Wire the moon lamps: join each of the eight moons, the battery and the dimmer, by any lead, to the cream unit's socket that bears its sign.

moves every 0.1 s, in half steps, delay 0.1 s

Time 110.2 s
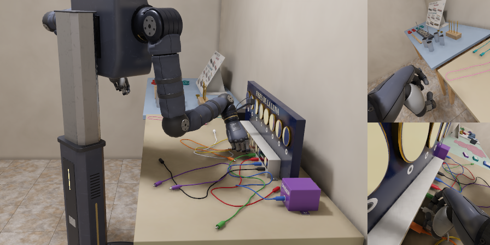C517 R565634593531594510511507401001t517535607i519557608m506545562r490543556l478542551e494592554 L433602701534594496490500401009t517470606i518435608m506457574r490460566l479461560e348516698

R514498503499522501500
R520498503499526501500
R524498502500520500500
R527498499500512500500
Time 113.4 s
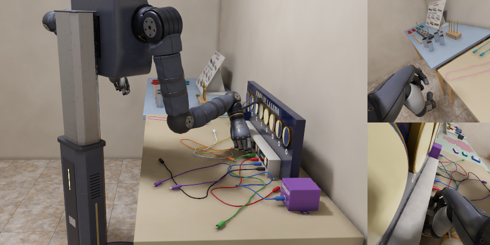C517 R568632594531595505495507400015t519525607i517566608m506543574r490541564l478540559e498591561 L433602701534594496490500401009t517470606i518435608m506457574r490460566l479461560e348516698

R475470496499470499500t499504500i500499500r500499501
R463468496497450500500i500498500
R455468499496434498500e480498406
R451474518497426497500e489492409
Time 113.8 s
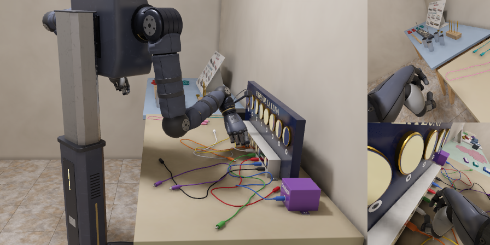C517 R561625593529595512524505403011t518528607i517565608m506543574r490540566l479539559e494592552 L433602701534594496490500401009t517470606i518435608m506457574r490460566l479461560e348516698

R451482544499426499500e499488432
R458490569499428499500e514490459
R470496588500428497500e526492481
R476500597500434497500e531494501
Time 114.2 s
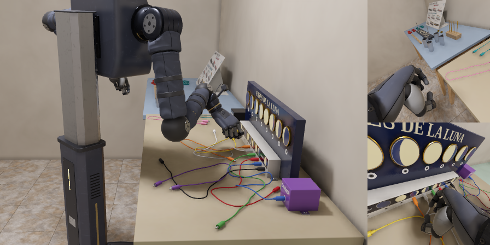C517 R551621605520595525572503431011t518529607i517565608m506543574r490540566l479539559e494590537 L433602701534594497490500401009t517470606i518435608m506457574r490460566l479461560e348516698

R480502598500440497500e535496517
R481502597501446499500e535498528
R481502597501452499500e530500538
R480502598501460499500e525502547
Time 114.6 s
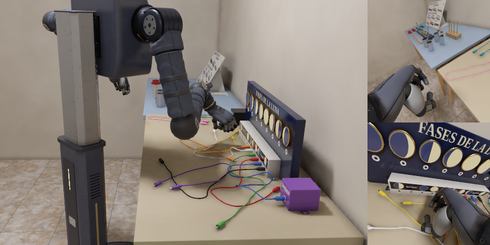C517 R545622627509594531595501469011t518529607i517565608m506543574r490540566l479539559e501589540 L433602701534594497490500401009t517470606i518435608m506457574r490460566l479461560e348516698

R480504596501466499500e522500553
R483506587501472499500
R486510576501478499500
R488516560503484500500
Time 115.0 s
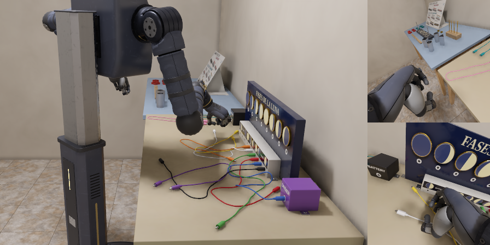C517 R541623647503594533600500493011t518529607i517565608m506543574r490540566l479539559e506589551 L433602701534594497490500401009t517470606i518435608m506457574r490460566l479461560e348516698

R492520546503488500500
R495522530
R500522514500498500500
R498514504
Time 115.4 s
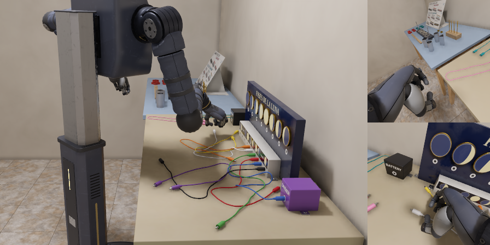C517 R539628656500594534600500501011t518529607i517565608m506543574r490540566l479539559e506589558 L433602701534594496490500401009t517470606i518435608m506457574r490460566l479461560e348516698

R500504500
hold
hold
hold
R500508508
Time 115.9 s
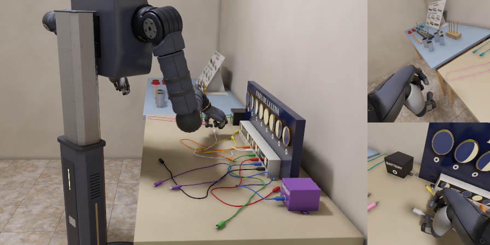C517 R539629656500594534600500501011t518529607i517565608m506543574r490540566l479539559e506590559 L433602701534594496490500401009t517470606i518435608m506457574r490460566l479461560e348516698

R498516518500502500500
R499522523
R501524521501502501500
R501522516
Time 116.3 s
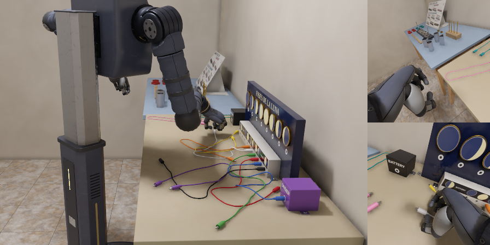C517 R539633660500594534600500500011t518529607i517565608m506543574r490540566l479539559e505590562 L433602701534594496490500401009t517470606i518435608m506457574r490460566l479461560e348516698

R500520508500502500500
R500516503
R500510503
hold
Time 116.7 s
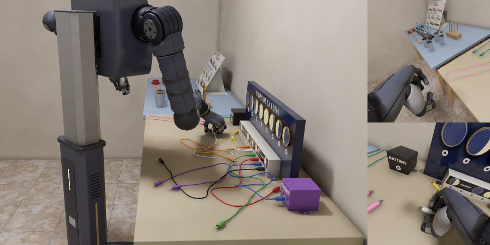C517 R539637662500594534600500499011t518529607i517565608m506543574r490540566l479539559e503590565 L433602701534594496490500401009t517470606i518435608m506457574r490460566l479461560e348516698

R500500500
hold
hold
R501500499501500499500t500503500i501495500
Re507500496
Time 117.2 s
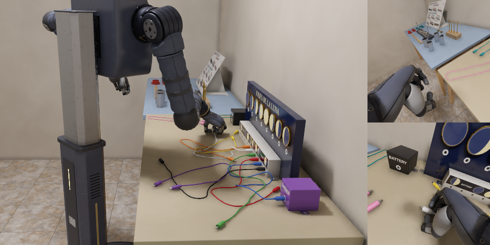C517 R539637662500594534600500499010t518529607i517565608m506543574r490540566l479539559e503590565 L433602701534594496490500401009t517470606i518435608m506457574r490460566l479461560e348516698

Ri501495500
R499500499t500503499i501495500
R499500499i500495500
Rt500503500i500495500
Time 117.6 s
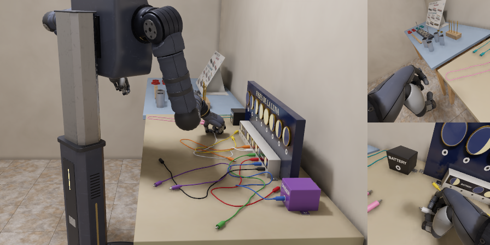C517 R539637662501594535600500499003t518533607i519558608m506543574r490540566l479539559e504590565 L433602701534594496490500401009t517470606i518435608m506457574r490460566l479461560e348516698

Rt500503498i500496497
R500498500t502513492i503487491m500500497r500501498l500500498
R500488500t503522485i505480484r500500497
R502474496t503523485i505479483m500500497l500500497
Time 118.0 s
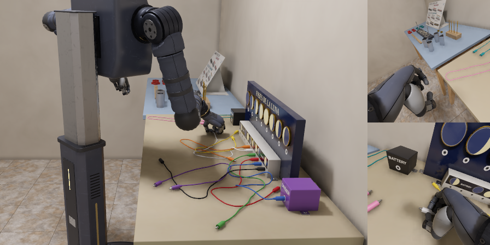C517 R539637662501594534600500499001t518534605i519556608m507543573r490540565l479540558e504590565 L433602701534594496490500401009t517470606i518435608m506457574r490460566l479461560e348516698

R503464480500506503500t503525484i506477482m500500497r500500497e525494485
R505458462500514506500t503524485m500500497r500500497l501500498e529492475
R510460438500520506500i506476482m500500497l501501498e501500463
R514470418500526508500t503524484i506476481m500500497r500500497l500501498e480508450
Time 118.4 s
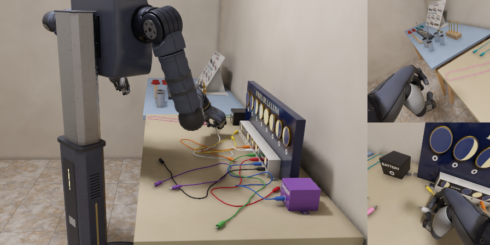C517 R540629656501594535600502492000t518535606i518556608m507544569r491540561l479540556e508589561 L433602701534594496490500401009t517470606i518435608m506457574r490460566l479461560e348516698

R514478404501534513500e479506443
R516482397502538514500t503524483m500500497r499501497l500500498e481504441
R517484396502542514500e478502441
R519486394502544514500m500501497l500501498
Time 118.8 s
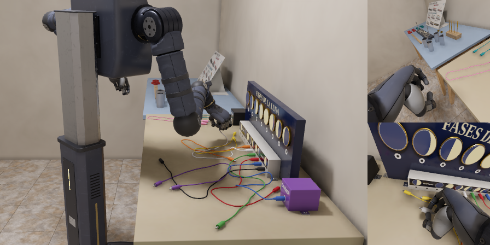C517 R543624635501593536593512466000t518535606i518556608m507544565r490541558l479540553e504590549 L433602701534594496490500401009t517470606i518435608m506457574r490460566l479461560e348516698

R517486396505546514500
R516486394508548514500r500501499
R516484394508548514500e468494451
R517484396510548513500e469492455
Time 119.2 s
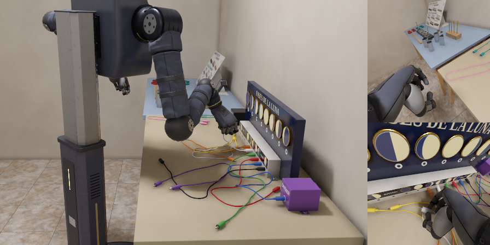C517 R547620611504592540574524437000t518535606i518556609m507545563r490541557l478541552e497590537 L433602701534594496490500401009t517470606i518435608m506457574r490460566l479461560e348516698

R517486396511548512500i506476480r500501499l500500499e463494458
R516486397512548510500e460492461
R516484397512546510500
R516484397513544507500e461488465
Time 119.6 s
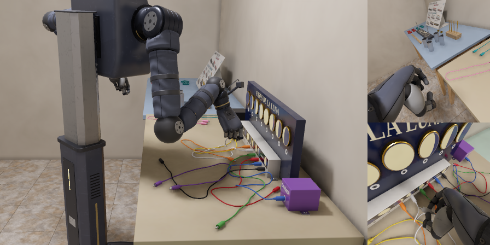C517 R551616589512588545545536418000t518535606i519556609m507545563r490542556l478541551e489588527 L433602701534594496490500401009t517470606i518435608m506457574r490460566l479461560e348516698

R516486397511542506500e469482458
R519486400511538506500e471482464
R521486409511532503500e474488475
R521488420507526502500e479492481
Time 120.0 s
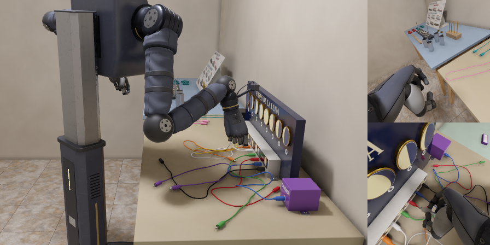C517 R556613566522585549516546413000t518535606i519556609m507545563r490542556l478541551e481584519 L433602701534594497490500401009t517470606i518435608m506457574r490460566l479461560e348516698

R523490434506520500500e493494487
R527492450504514502500e504496493
R531496471501508501500e517500501
R529498490500504500500e523502504
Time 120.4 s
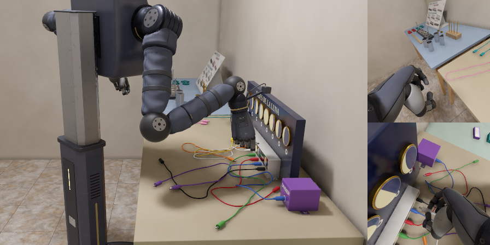C517 R561611553527583549504550414000t518535606i519556609m507545563r490542556l478541551e479583516 L433602701534594497490500401009t517470606i518435608m506457574r490460566l479461560e348516698

R517500498
hold
hold
hold
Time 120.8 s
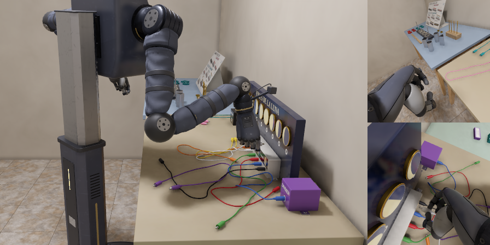C517 R565611553528583549503550413000t518535606i519556609m507545563r490542556l478541551e482583516 L433602701534594496490500401009t517470606i518435608m506457574r490460566l479461560e348516698

hold
R501500499
hold
hold
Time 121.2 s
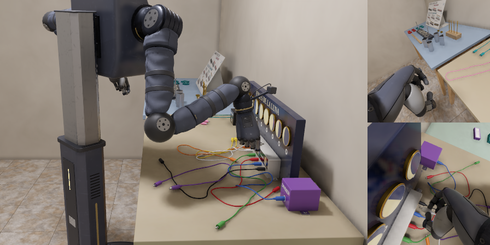C517 R565611552528583549503550413000t518535606i519556609m507545563r490542556l478541551e482583516 L433602701534594496490500401009t517470606i518435608m506457574r490460566l479461560e348516698

hold
hold
hold
Rt502524484i506476479r500501500
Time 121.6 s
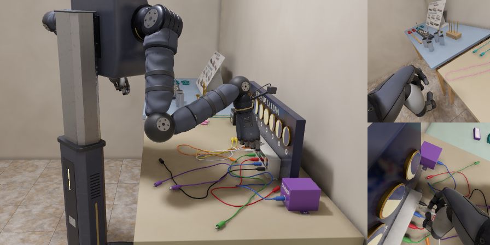C517 R565611552528583549503550413000t518535606i519556609m507545563r490542556l478541551e482583516 L433602701534594496490500401009t517470606i518435608m506457574r490460566l479461560e348516698

hold
hold
hold
hold
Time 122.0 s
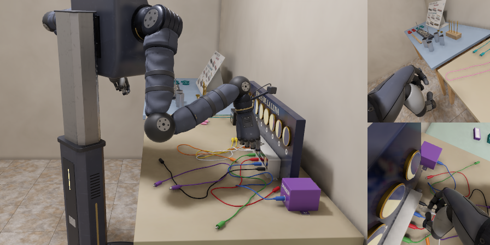C517 R565611552528583549503550413000t518535606i519556609m507545563r490543556l478541551e482583516 L433602701534594496490500401009t517470606i518435608m506457574r490460566l479461560e348516698

hold
hold
hold
hold
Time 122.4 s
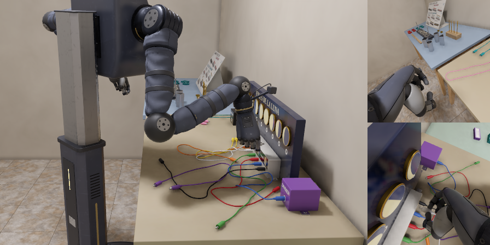C517 R565611552528583549503550413000t518535606i519556609m507545563r490543556l478541551e482583516 L433602701534594496490500401009t517470606i518435608m506457574r490460566l479461560e348516698

hold
hold
hold
hold
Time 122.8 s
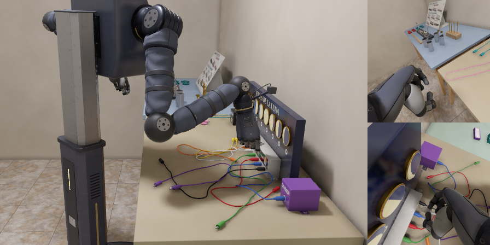C517 R565611552528583549503550413000t518535606i519556609m507545563r490543556l478541551e482583516 L433602701534594496490500401009t517470606i518435608m506457574r490460566l479461560e348516698

hold
hold
hold
R516498502500502500500
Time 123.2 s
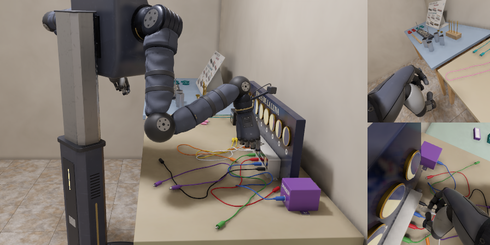C517 R565611552528583549503550413000t518535606i519556609m507545563r490543556l478541551e482583516 L433602701534594496490500401009t517470606i518435608m506457574r490460566l479461560e348516698

R532498502501504501500
R541498503
R542498501499502501500
R537498501
